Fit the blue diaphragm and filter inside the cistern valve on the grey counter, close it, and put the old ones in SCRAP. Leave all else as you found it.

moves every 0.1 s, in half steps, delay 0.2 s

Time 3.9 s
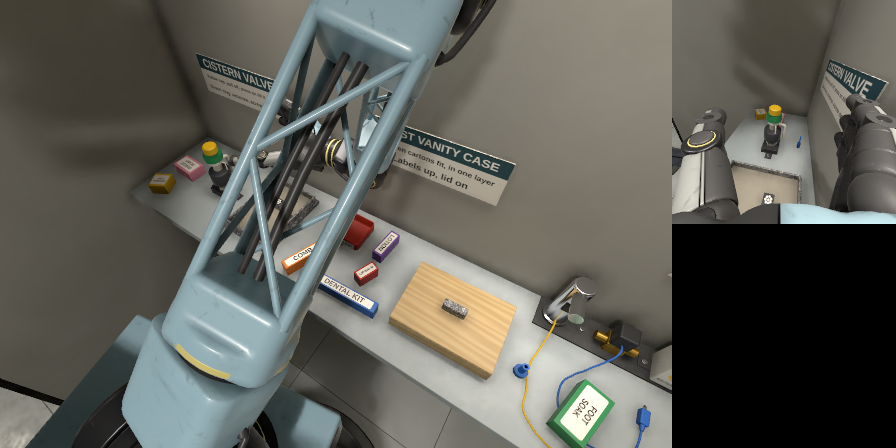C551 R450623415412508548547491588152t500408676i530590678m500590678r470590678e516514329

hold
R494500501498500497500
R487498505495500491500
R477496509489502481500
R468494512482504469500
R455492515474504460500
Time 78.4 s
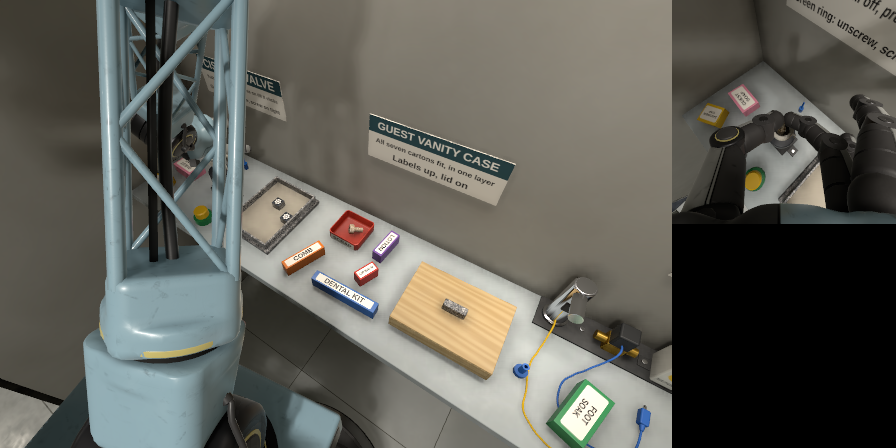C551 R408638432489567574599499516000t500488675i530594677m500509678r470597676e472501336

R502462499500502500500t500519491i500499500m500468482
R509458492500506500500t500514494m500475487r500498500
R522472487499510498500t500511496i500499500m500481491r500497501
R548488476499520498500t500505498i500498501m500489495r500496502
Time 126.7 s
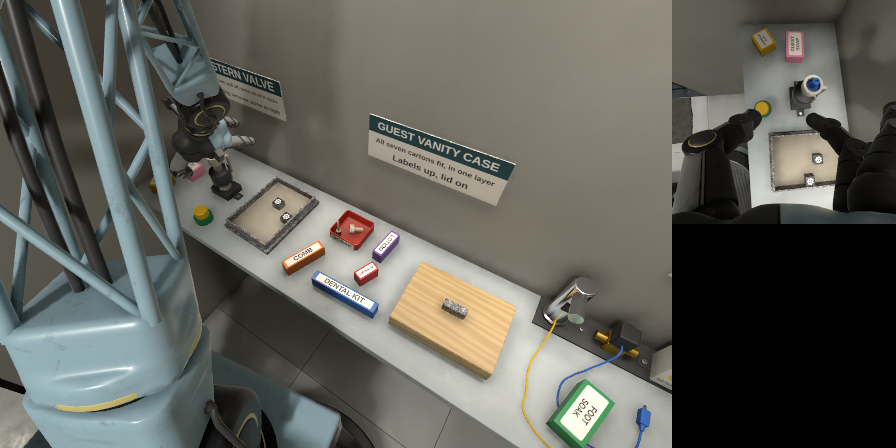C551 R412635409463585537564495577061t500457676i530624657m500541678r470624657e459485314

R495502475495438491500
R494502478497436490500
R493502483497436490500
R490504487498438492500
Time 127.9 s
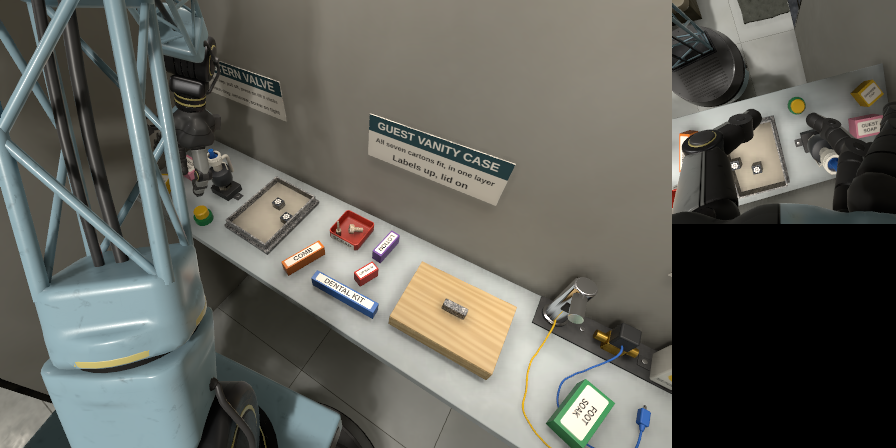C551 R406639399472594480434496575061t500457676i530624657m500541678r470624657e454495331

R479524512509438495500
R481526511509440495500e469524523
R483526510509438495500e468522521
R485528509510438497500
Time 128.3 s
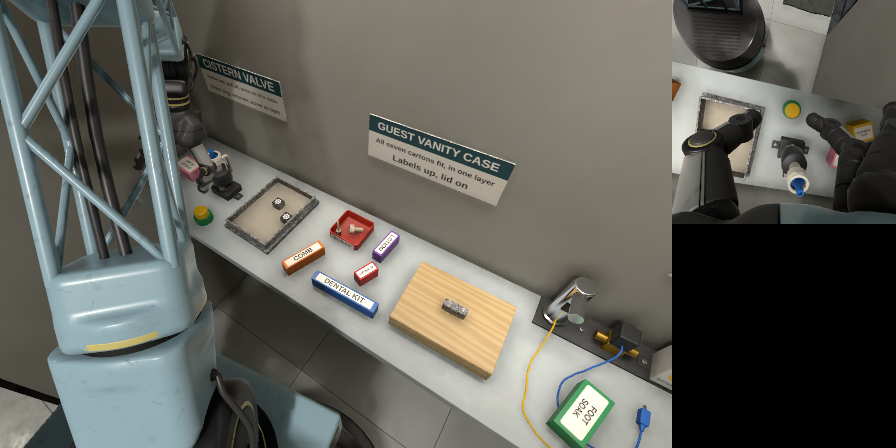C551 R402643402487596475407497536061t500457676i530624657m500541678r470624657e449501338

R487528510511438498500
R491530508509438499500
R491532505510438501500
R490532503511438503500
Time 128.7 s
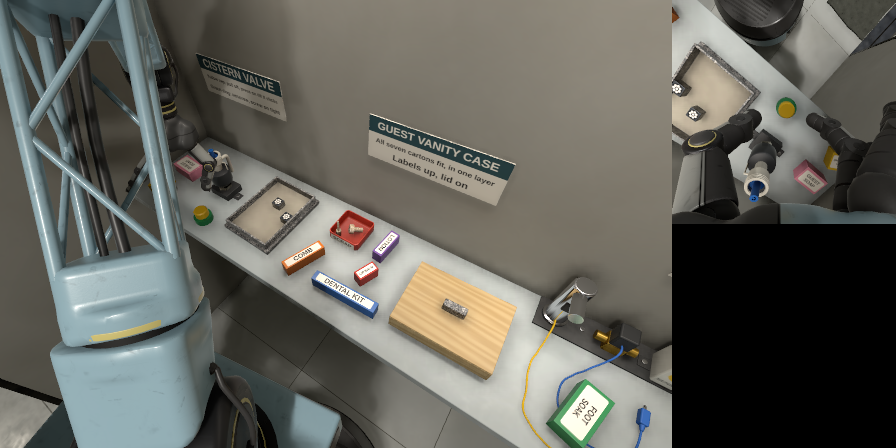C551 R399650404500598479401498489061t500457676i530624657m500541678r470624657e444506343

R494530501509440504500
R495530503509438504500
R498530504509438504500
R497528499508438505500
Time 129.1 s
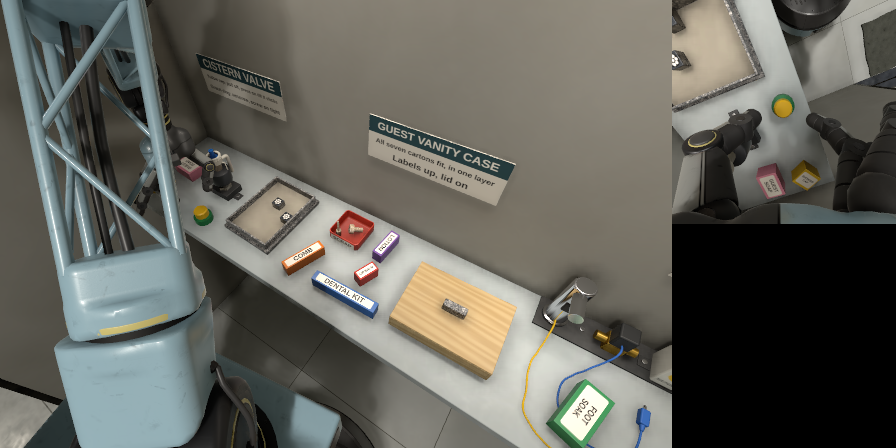C551 R397657405507599487417498445061t500457676i530624657m500541678r470624657e443509346

R499524498507438508500
R500522500505438509500
R500518500505440509500
R500516500505442509500
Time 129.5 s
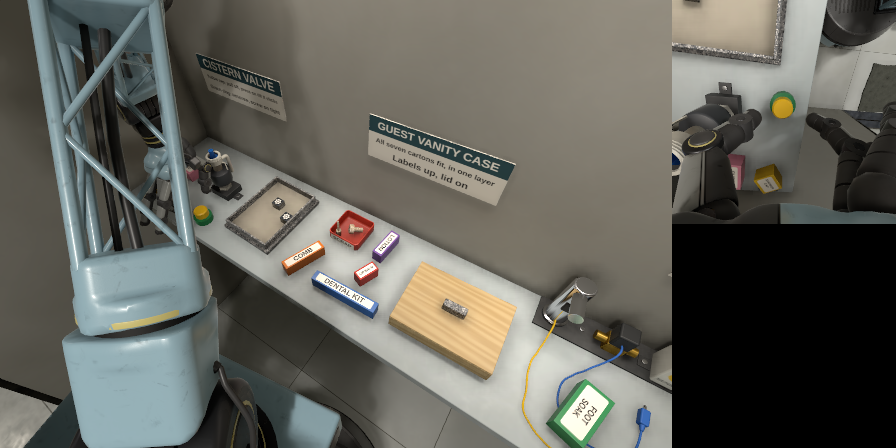C551 R397663405506600495452499412061t500457676i530624657m500541678r470624657e446511348

R502514499502444508500
R503510501501454506500
R502510499500470504500
R499508498500482504500
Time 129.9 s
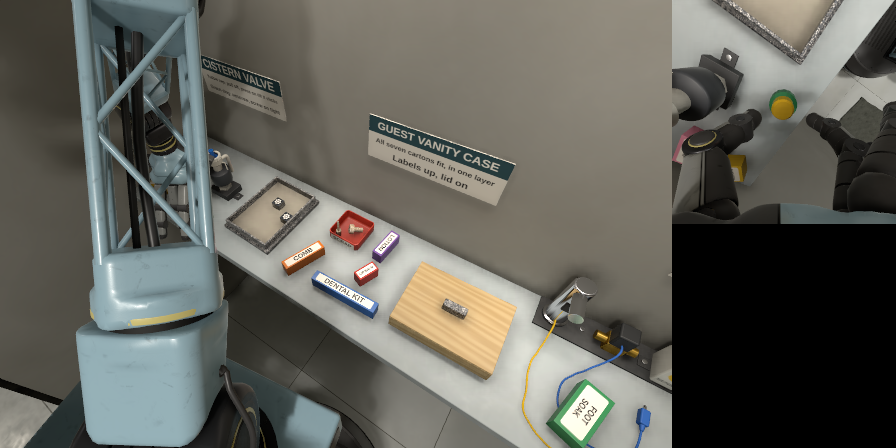C551 R397666406502600499494499400061t500457676i530624657m500541678r470624657e453513350

hold
hold
hold
R499510503502502499500e485502502
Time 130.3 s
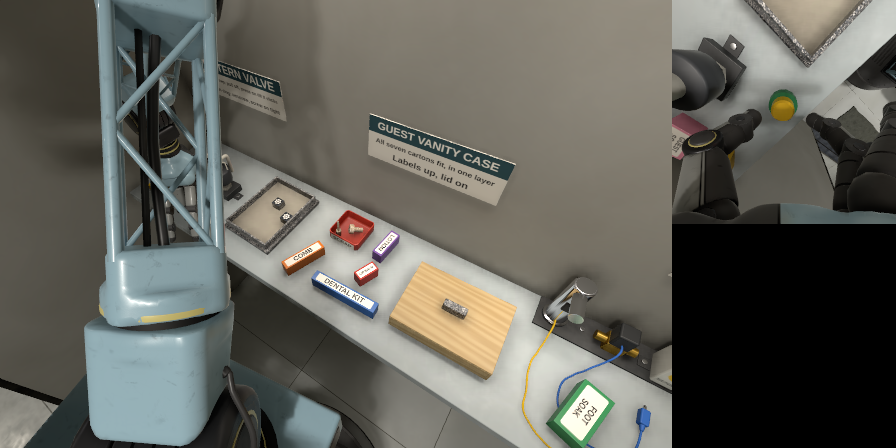C551 R397668406500600499506499400061t500457676i530624657m500541678r470624657e457515352

R499524503
R498538501
R500546500
R503544501
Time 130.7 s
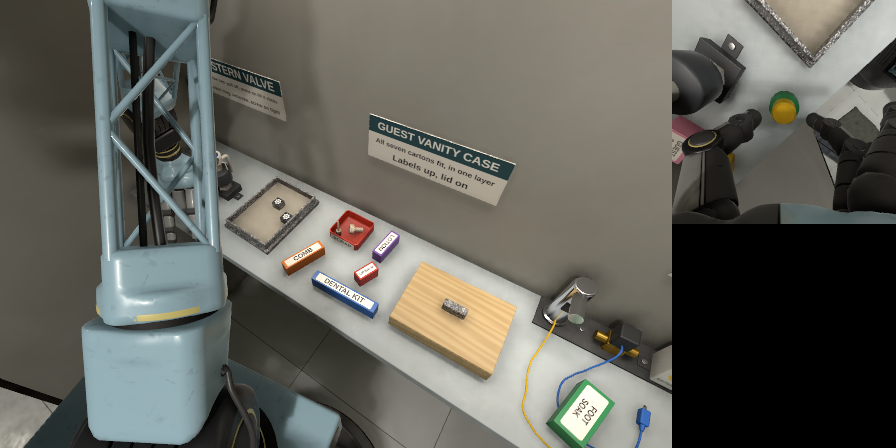C551 R396671406500600500505500400061t500457676i530624657m500541678r470624657e455516353

R500532500
R499516498
hold
hold
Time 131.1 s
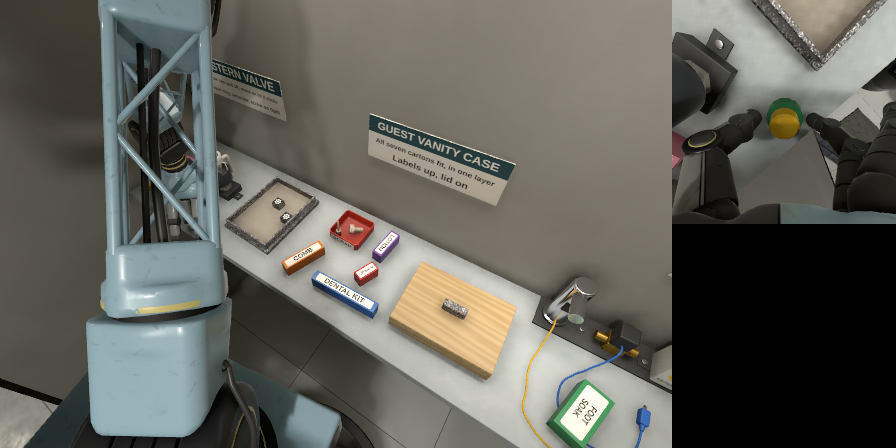C551 R396679406500600500505500400061t500457676i530624657m500541678r470624657e453521357

R502500499t500502500m500498500
Rt500505500m500495500
hold
Rt500505500m500495500
Rt500505500m500495500
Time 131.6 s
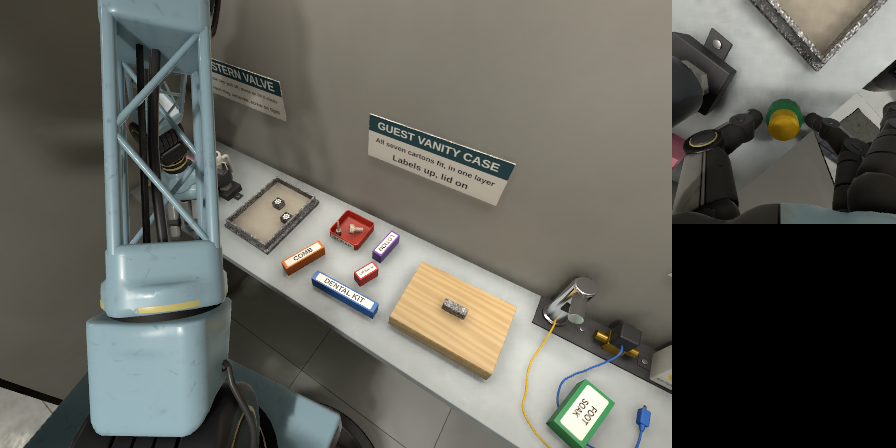C551 R397680406500600500505500400056t500459676i530624657m500539678r470624657e452521357

Rt500505500m500495500
Rt500505500m500495500
Rt500504499m500494499
Rt500511497i500495504m500483495r500494505
Rt500517495i500493506m500472491r500493506
R501496497t500519494i500492506m500470489r500493506
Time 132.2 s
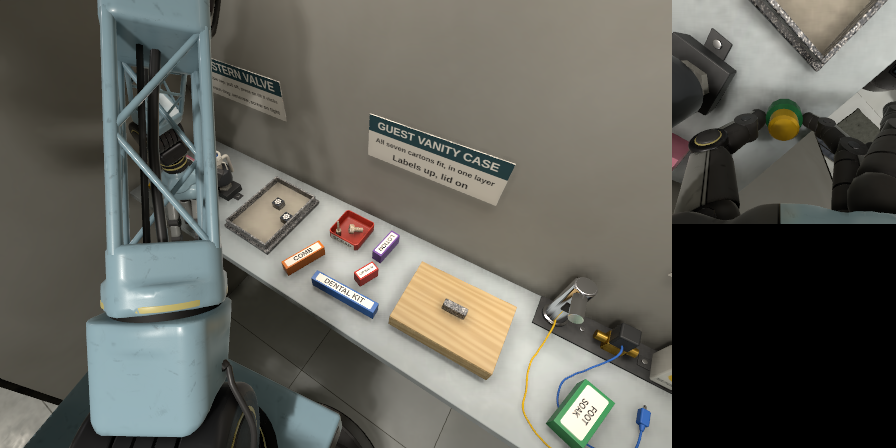C551 R397680406500600500505500400047t500464676i530624657m500534679r470624657e452521357

R501482497t500520494i500492506m500470490r500492506
R500462500500504500500i500492506r500492506
R501438502500514500500i500492505r500492506
R502420503500524500500i500492505r500492505
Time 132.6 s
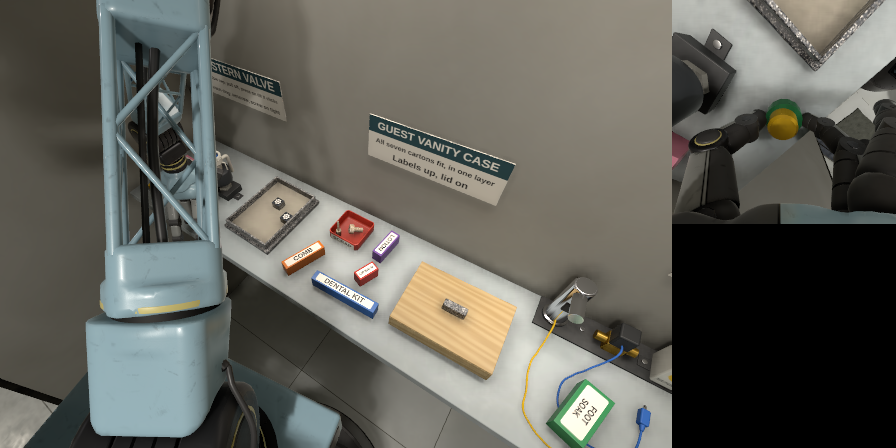C551 R397678406500600500505500400044t500465676i530616663m500532678r470617664e453520356

R504410507500540500500i500492505r500492505
R506406515500554500500i500492505r500493504
R509408523499562498500i500492504r500493504
R513410530497564499500i500492504
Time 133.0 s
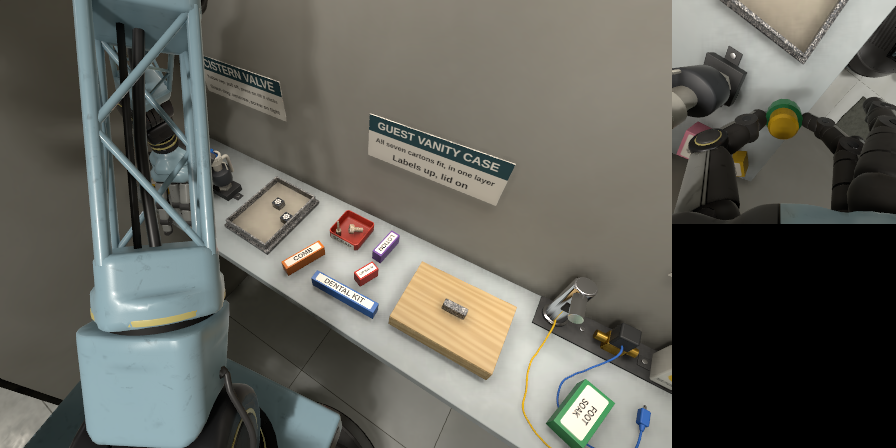C551 R397662407500600501486501401044t500465676i530607670m500532678r470606671e454511348

R519418544498564501500i500493504r500496502
R526430559500564500500
R529448569499564498500r500497501
R529462573500562500500
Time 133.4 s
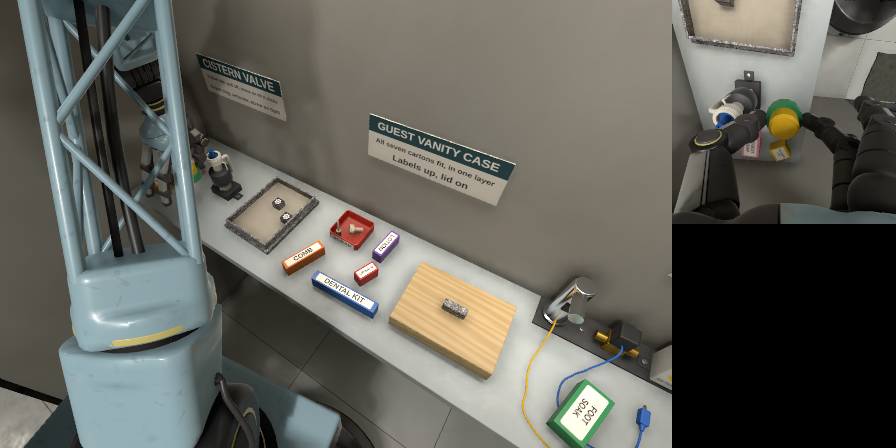C551 R400642413500600500442500419044t500465676i530597675m500532678r470600674e454502339

R528482567500552500500r500497501
R523500551500540500500
R513516530500524500500
R505524513502510499500
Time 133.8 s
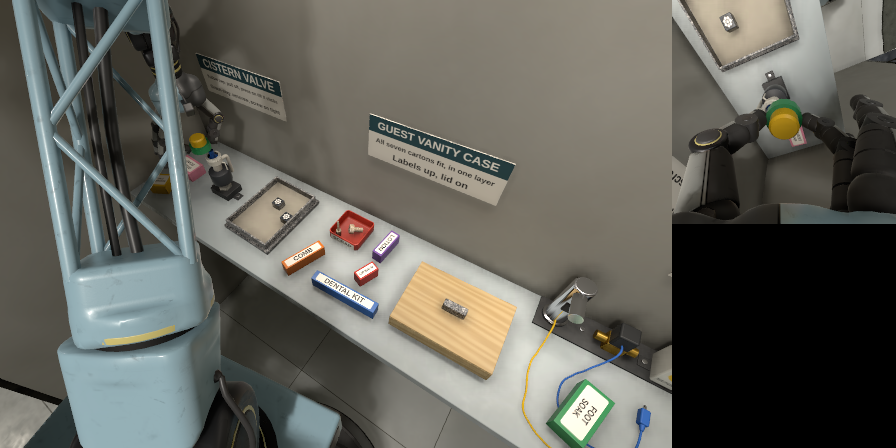C551 R406634428500600499412500453044t500465676i530595677m500532678r470597676e452504342

R502518503
R500506500
hold
hold
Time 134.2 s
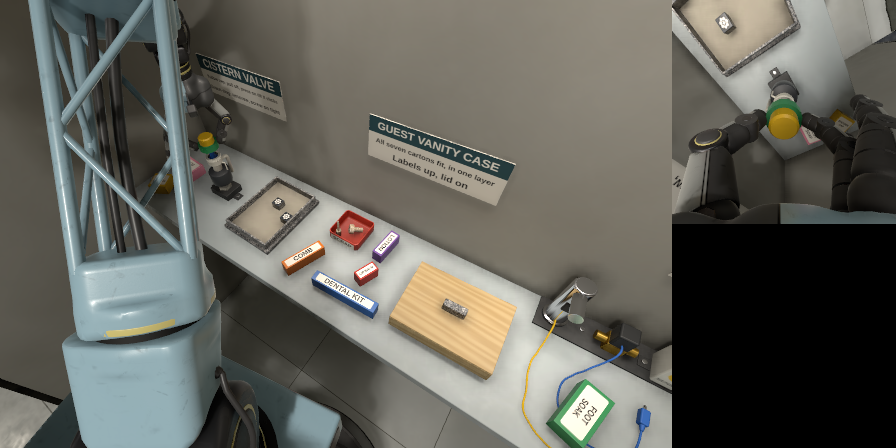C551 R408638433500600499407500463044t500465676i530595677m500532678r470596676e451508345

hold
hold
hold
hold
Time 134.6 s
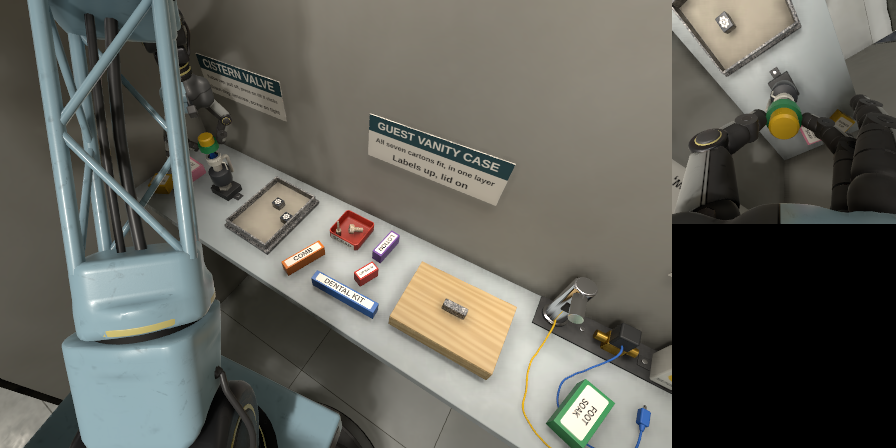C551 R408638433500600500407500463044t500465676i530595677m500532678r470596676e451507345

R500500500
R501504502
R501508502501498502500
R500510500
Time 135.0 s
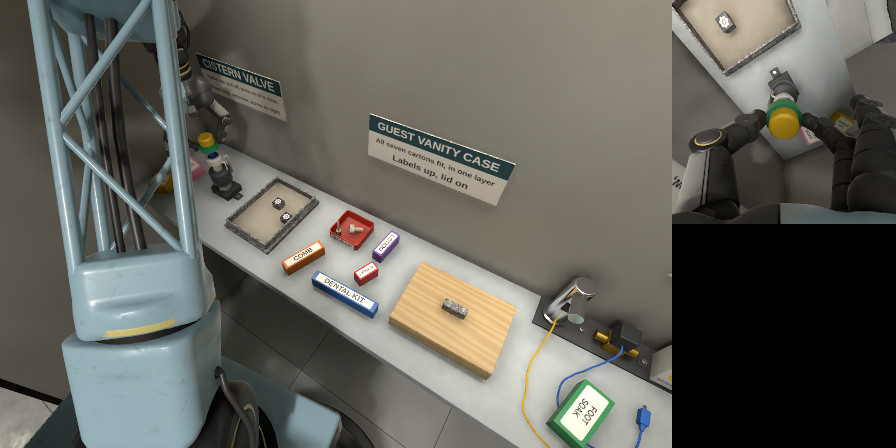C551 R408638433500600500407500463044t500465676i530595677m500532678r470596676e451507345

R500510500
R500510500
R500510500
R500508500
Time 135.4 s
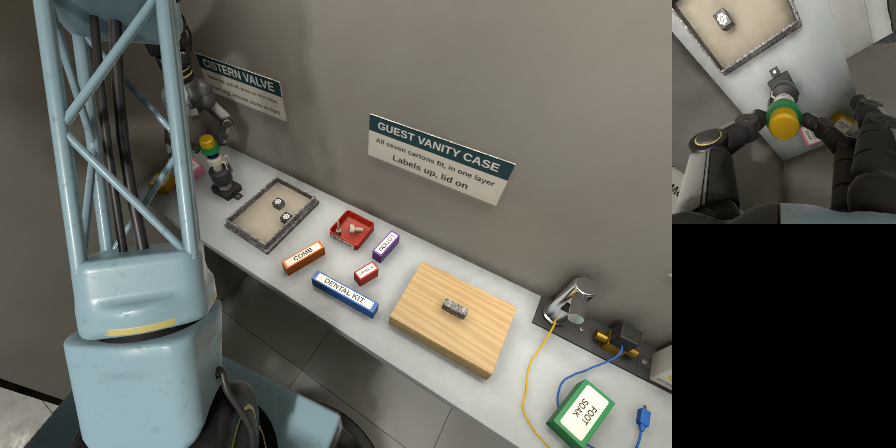C551 R408640433500600500407500462044t500465676i530595677m500532678r470596676e452508346

R500508500e492502502
R500510500
R500510500
R502510499
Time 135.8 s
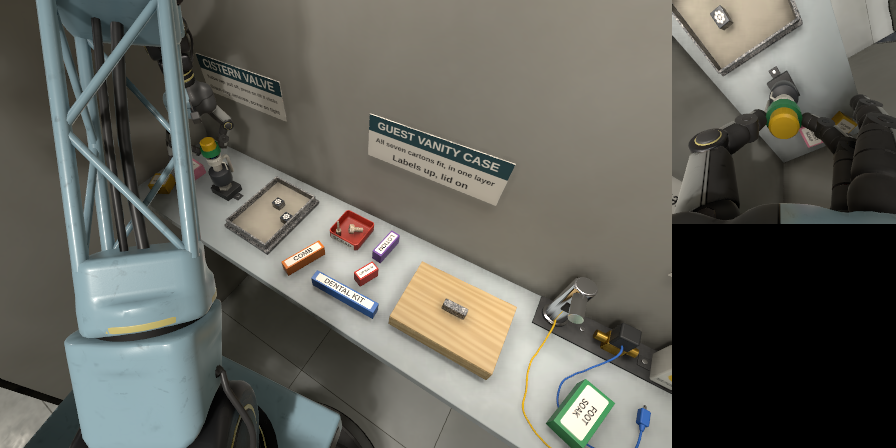C551 R407642433500600500407500462044t500465676i530595677m500532678r470596676e451509346

R502508499
R500508500
R500508500
R500510500
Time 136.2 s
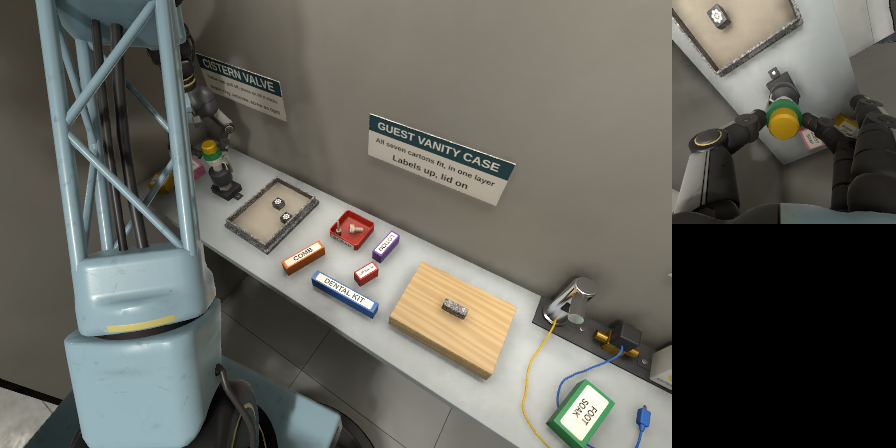C551 R407644433500600500407500462044t500465676i530595677m500532678r470596676e450510347

R500508500
R500498500
hold
hold
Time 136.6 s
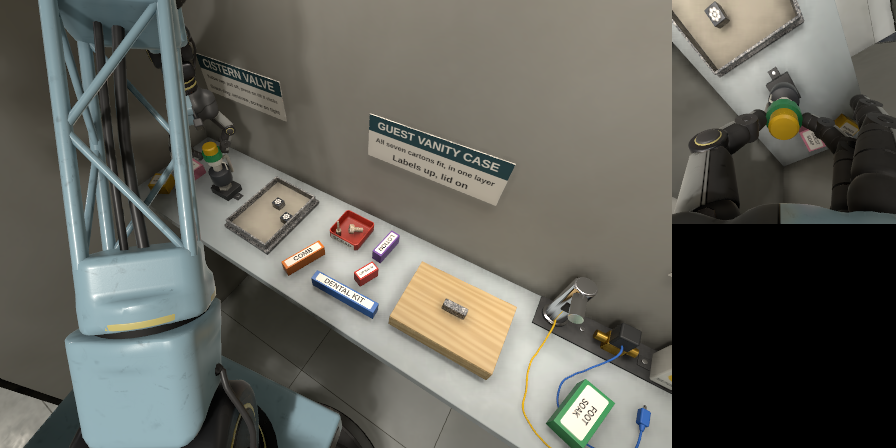C551 R407646433500600500407500462044t500465676i530595677m500532678r470596676e450510348

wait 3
R500500500500512500500
R500500500500528500500
R500500500500544500500
R500502500500558500500
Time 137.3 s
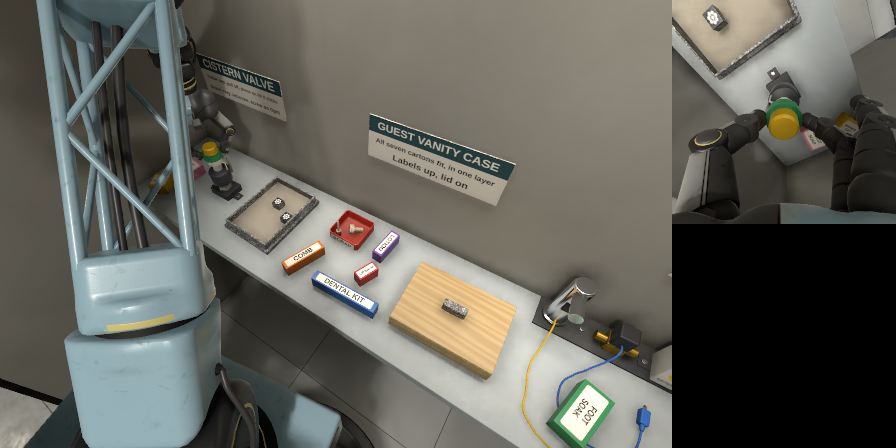C551 R407646433500600500405500468044t500465676i530595677m500532678r470596676e450510348

R500502500500574500500
R500502500500586500500
R500502500500590500500
R502502499500592500500
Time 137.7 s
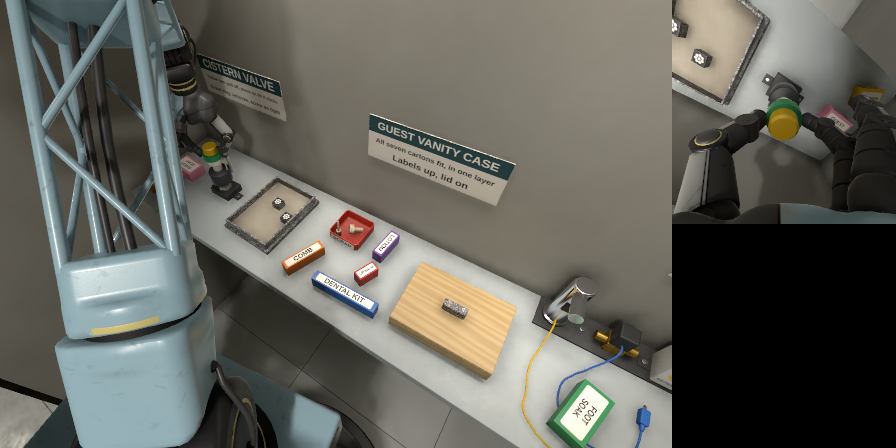C551 R407646433500600500401500516043t500466676i530595677m500532678r470596676e445509346

R502502499500592500500
R502502499500592500500
R502502499499590498500
R502502499499590498500
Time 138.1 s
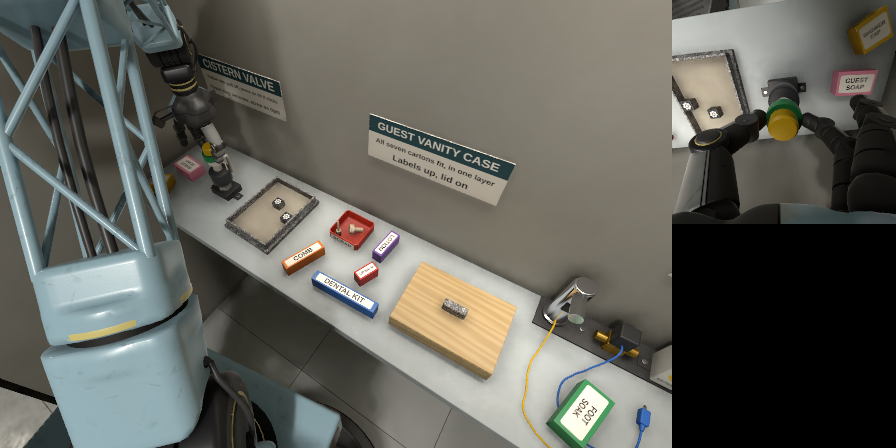C551 R407646433500600500435500576043t500466676i530595677m500532678r470596676e437508344

R502502499500592500500
R502502499500592500500e457504490
R502502499500590500500
R502504499500590500500
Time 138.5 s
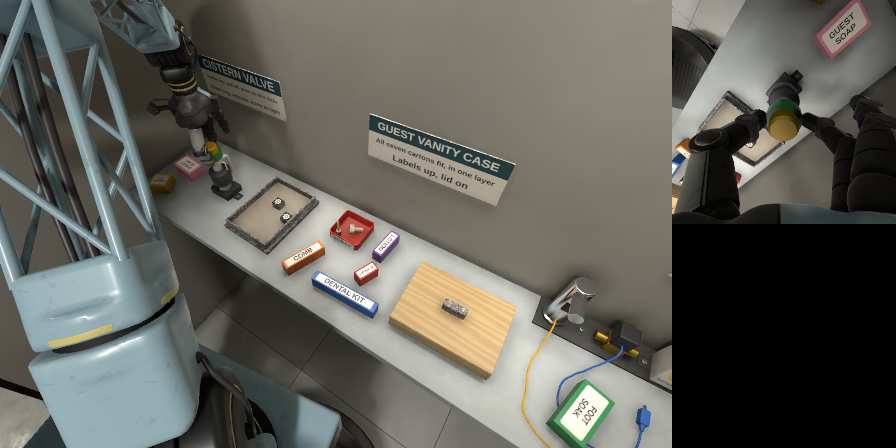C551 R408646433500600500499500600044t500466676i530595677m500533678r470596676e429509342

R502504499500592500500
R502504499499592498500
R502504499499590498500
R503504498500590500500
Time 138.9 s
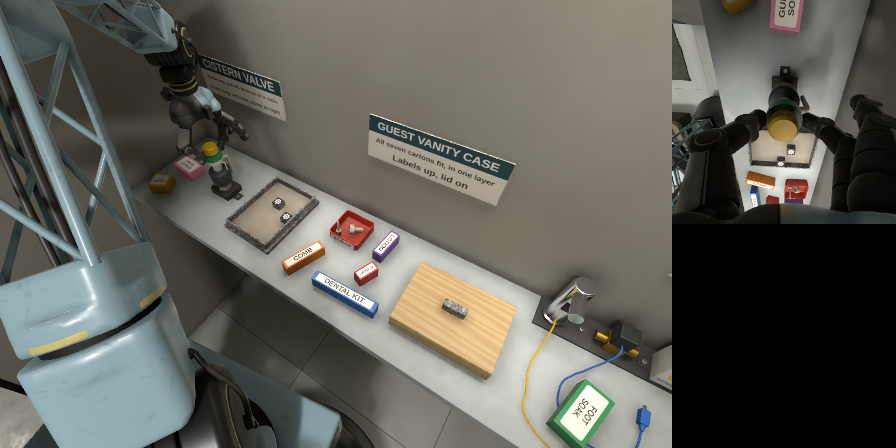C551 R408646433500600500563500577043t500466676i530595677m500532678r470596676e420510340

R503504498500592500500
R502504499498592501500e456516493
R502504499497590499500
R502504499499590498500
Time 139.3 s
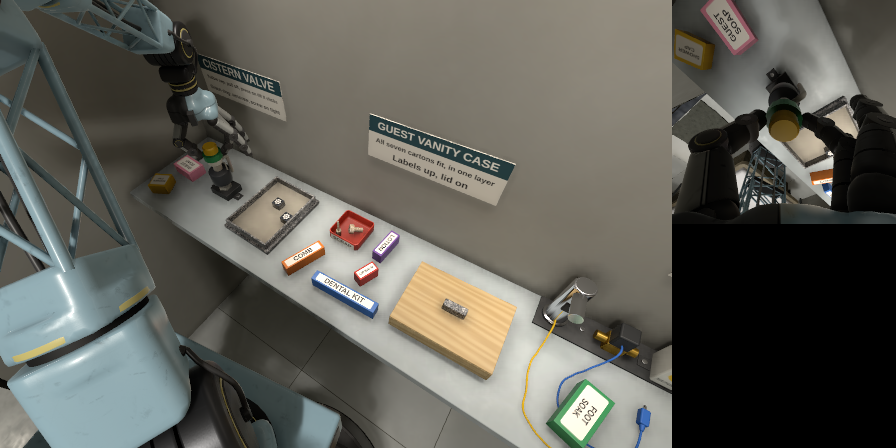C551 R408646434500600500598500519043t500465676i530595677m500532678r470596676e412511338

R503504498499592498500
R503504498500592500500
R503506498500590500500
R503506498499588498500
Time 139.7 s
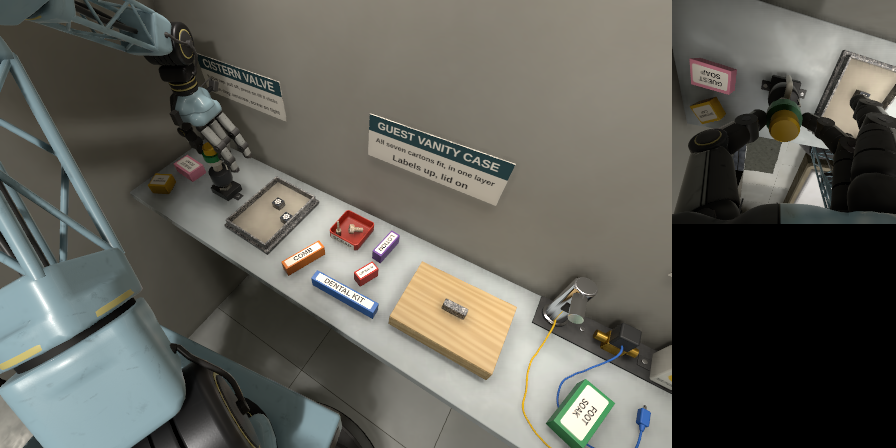C551 R408646434500600500587500451043t500465676i530595677m500532678r470596676e403515336

R502506499499578498500
R502504499499562498500
R502504499500534500500
R503506501500510500500
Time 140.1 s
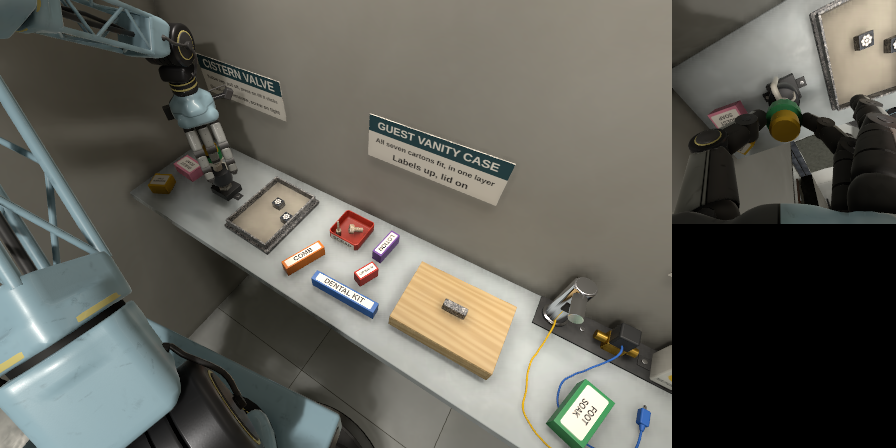C551 R408646434500600500543501410044t500465676i530595677m500532678r470596676e395519334

hold
hold
R502504499t500515496m500477493r500499500
R501504497t500505499m500492498
Rt500499500m500500501r500501500
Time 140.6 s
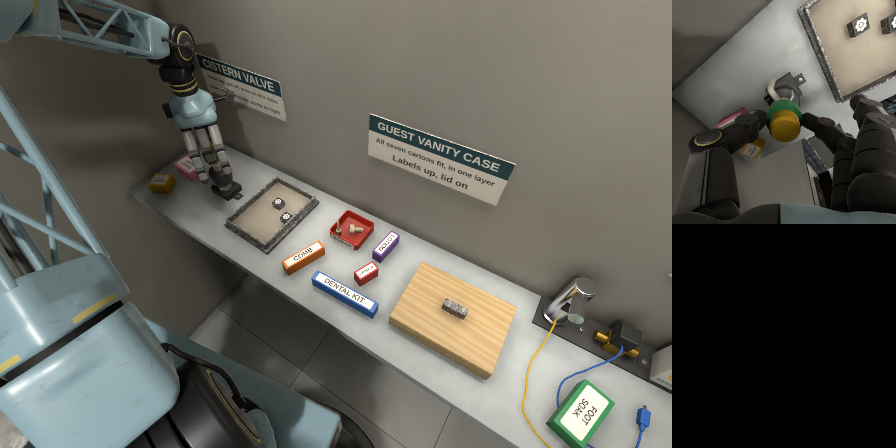C551 R408646434500600501534501406044t500465676i530595677m500532678r470595676e394520334

Rm500501500r500501500
hold
Rt500499500m500501500
R500502500498484501500t500497500m500502500
R500502500500468500500t500493500i500510495m500507500r500509495e506498503
R500500500500450500500t500493500i500517491m500506500r500517490
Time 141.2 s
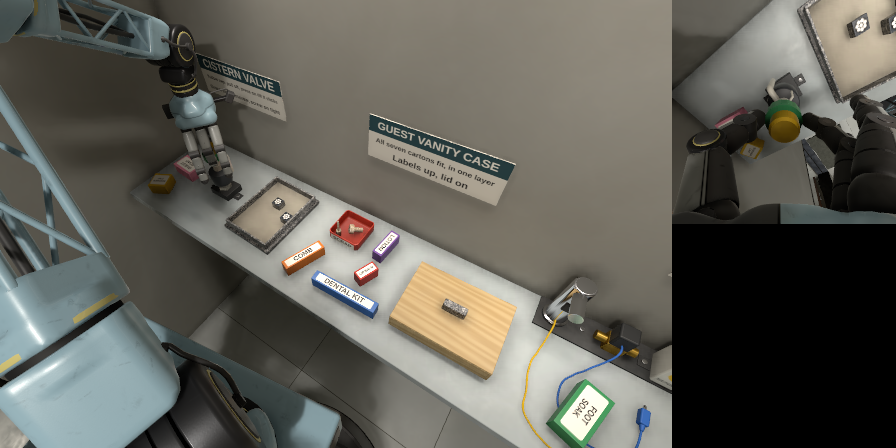C551 R408646433500600501534501406048t500463676i530595677m500534678r470596676e394520334

R499498498500436500500t500496500i500518489r500517490
R502498499500424500500t500499500i500515490r500516489
R502500499500414500500i500512491r500512491
R500498500500410500500i500511491r500510492
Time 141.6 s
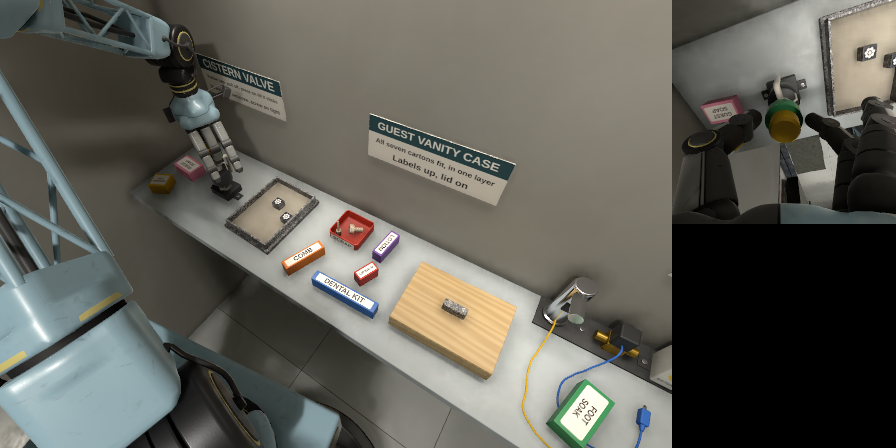C551 R407647433500600500564500424060t500457676i530609669m500540678r470610668e397518335

R502498499501410502500r500507495
R500498500501410502500r500504497
R500498500500410500500i500502498
R500500500500410500500
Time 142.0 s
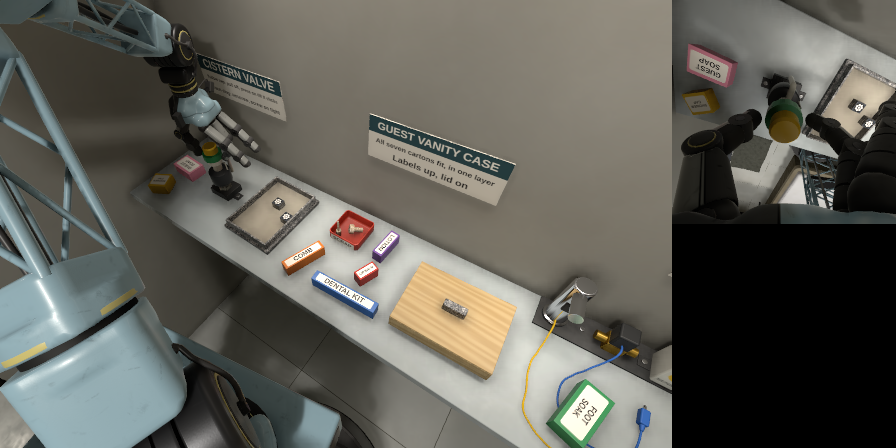C551 R408647433500600500598500480060t500457676i530622659m500540678r470623658e406514336

R500500500500410500500e535490507
R502498499500412500500
R502498499498412501500
R502500499499410503500
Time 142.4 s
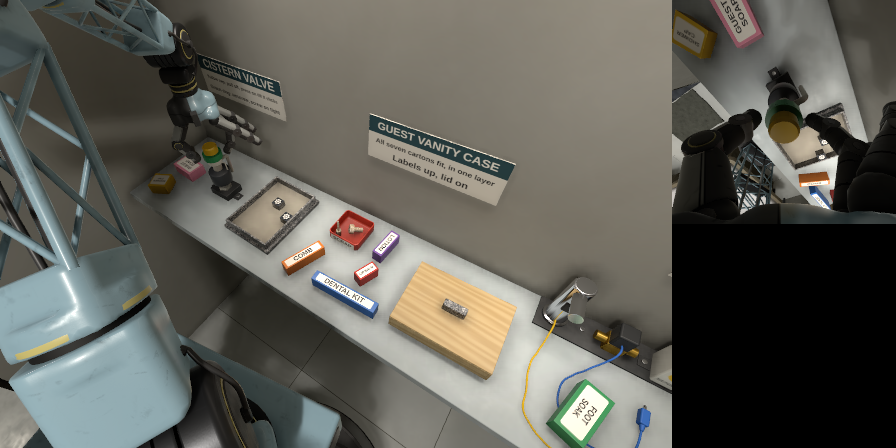C551 R408647433501600500588499547060t500457676i530624657m500540678r470624657e414511338

R500500500501410502500
R499498498500410500500
R499498498500410500500
R503500501500410500500
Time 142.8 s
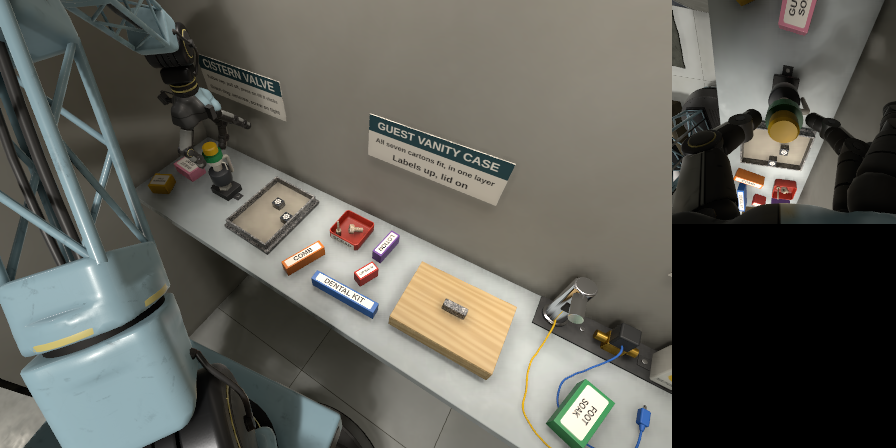C551 R408647433500600500538500592060t500457676i530624657m500540678r470624657e423510341

R503500501500412500500e533498508
R500498500498412501500
R499500498498410501500
R502500499500410500500
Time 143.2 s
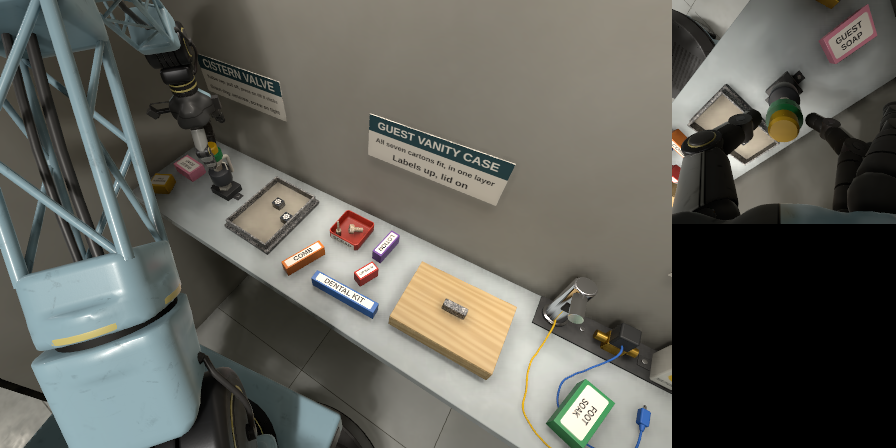C551 R408647433501600500471500596060t500457676i530624657m500540678r470624657e430509343

R502500499501410502500
R500498500501410502500
R503500501500412500500
R500500500500412500500
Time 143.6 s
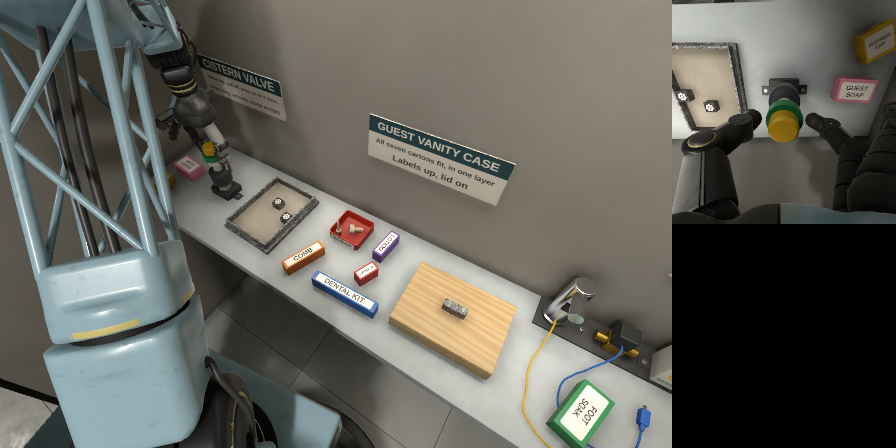C551 R407647433500600500417500555060t500457676i530624657m500540678r470624657e439509345

R500500500500412500500t500501500m500498500
R500498500500424500500t500505500m500495500e526506508
R500498500500440500500
R497500499500466500500t500505500m500495500
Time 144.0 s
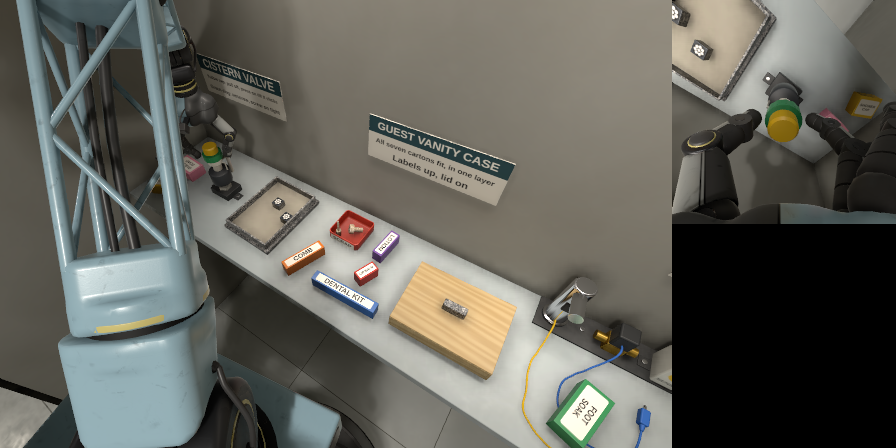C551 R408647433500600500400500491060t500457676i530624657m500540678r470624657e447510347

R502500499t500505500m500495500
Rt500505500m500495500
Rt500505500m500499500
R500500500500512500500t500503499i500499501m500494498
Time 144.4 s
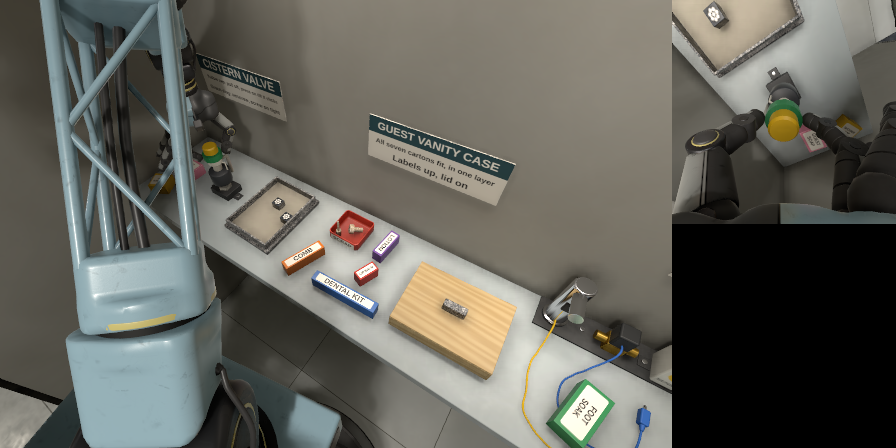C551 R407647433500600500407500463049t500462676i530624657m500535678r470624657e450511348

R500500500500526500500t500510497i500495505m500483495r500495504
R500500500500542500500t500517495i500493506m500472491r500493506
R502500499500558500500t500519494i500493506m500471490r500493506
R500498500500574500500t500519495i500492506m500470490r500492506
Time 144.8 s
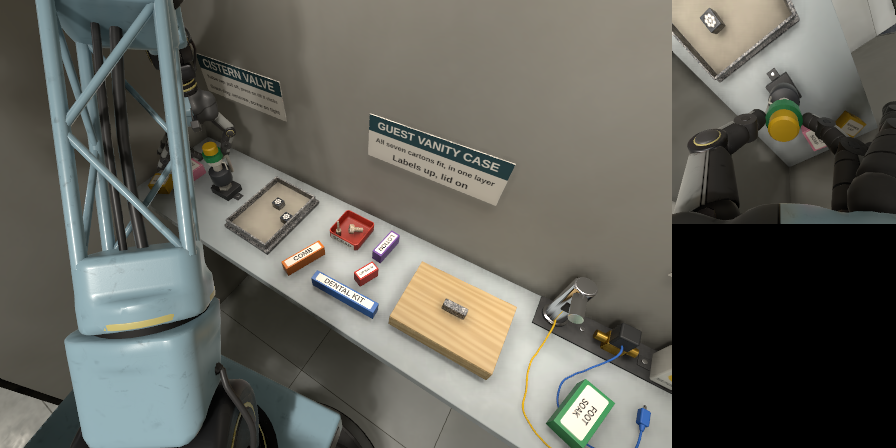C551 R407647433500600500404500472046t500464676i530624658m500533678r470623658e449511348

R500498500500586500500i500492506r500492506
R500498500500592500500i500492506r500492506
R502500499500592500500i500492505r500492505
R502500499500590500500i500492505r500492505
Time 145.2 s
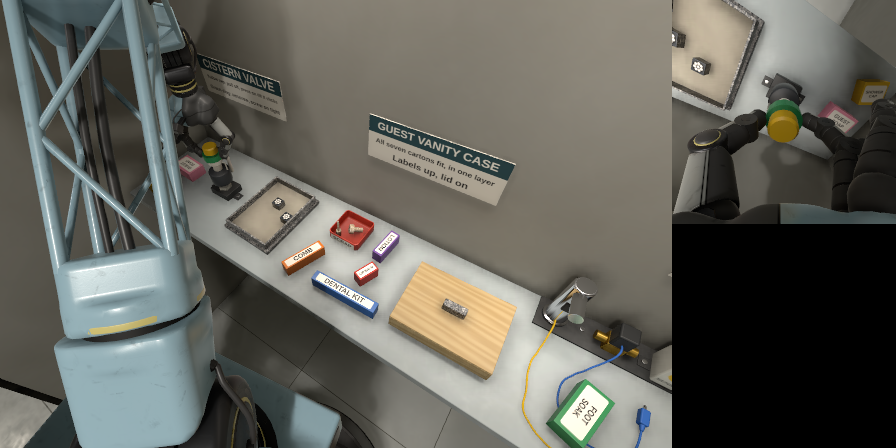C551 R407647433500600500403500525044t500465675i530614666m500532678r470614666e443510346

R502500499500590500500
R502500499500592500500i500493504r500493504
R502500499500592500500e453500488
R502500499500590500500
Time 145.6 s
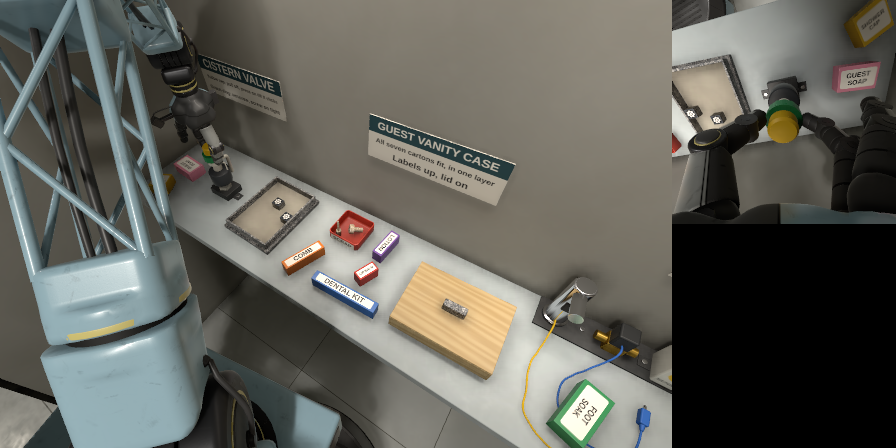C551 R407647433500600500442500581043t500466675i530605672m500532678r470605672e435509344

R502500499499590498500
R502500499499590498500i500498501r500498501
R501500497500592500500
R501500497500592500500
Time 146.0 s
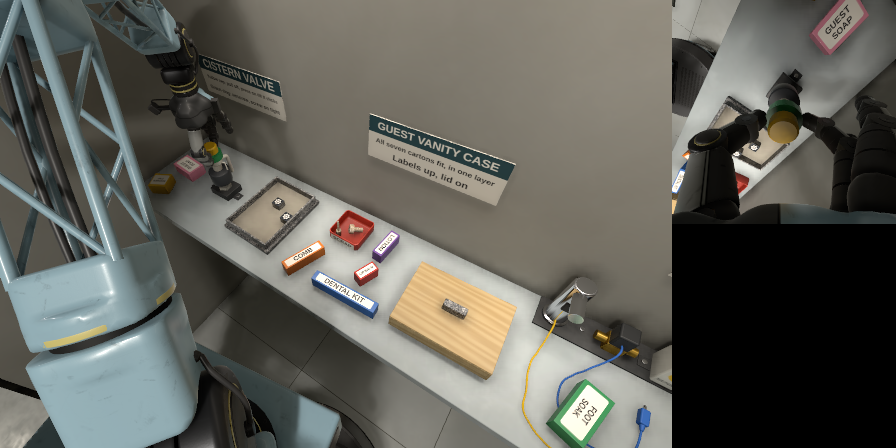C551 R407647433500600500507500600044t500466675i530600674m500532678r470600674e426509342

R502502499499590498500
R501502497499590498500
R501502497500592500500
R501502497500592500500
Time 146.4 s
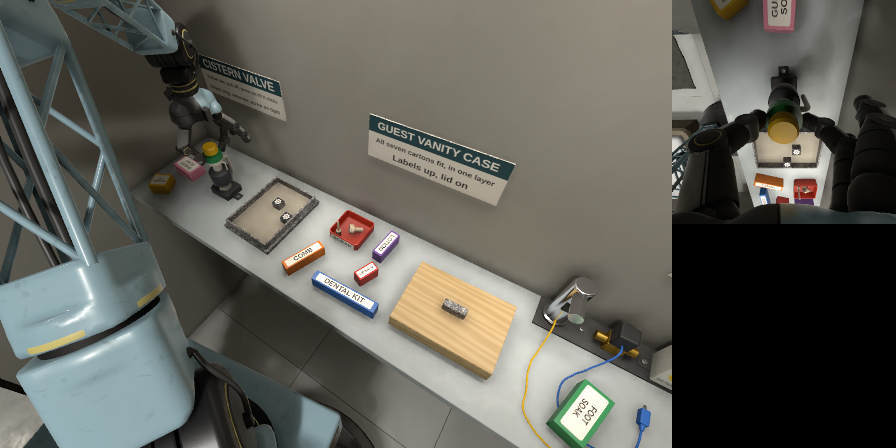C551 R407647434500600500570500572044t500465675i530599675m500532677r470599675e418511340

R501502497499590498500
R501502497499590498500
R501502497500590500500e454516490
R501502497500592500500
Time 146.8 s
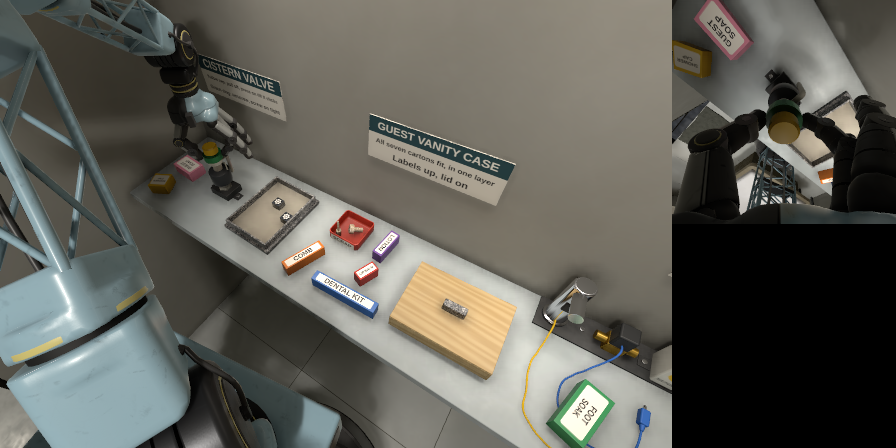C551 R408647434500600500599500510044t500465675i530599675m500532677r470599675e409513338

R501502497499592498500
R501504497499590498500
R499504498500588500500
R499502498500578500500
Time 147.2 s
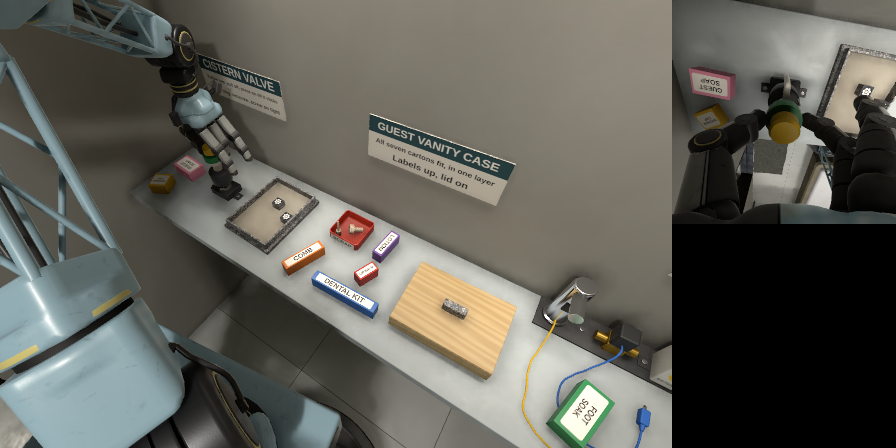C551 R408647434500600500583500444043t500465675i530599675m500532677r470599675e400516336

R499502498500562500500
R499502498500534500500
hold
hold
